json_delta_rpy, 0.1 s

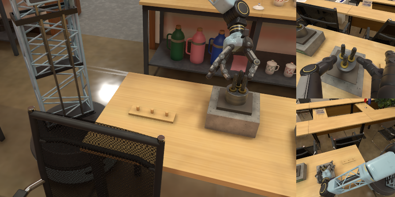R 875 470 203, 66 -47 -59, -56 -83 2, 59, tips 0 -38 176, 30 117 163, 0 44 179, -30 115 165. Camera 1477 -339 822, -67 42 -61, 54 84 -1

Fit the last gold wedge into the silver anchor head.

{"arm": {"position": {"x": -11.0, "y": 8.1, "z": 18.0}, "grip": 0.46, "ring": {"ring_x": 0.0, "ring_y": 1.7, "ring_z": -1.2}}}
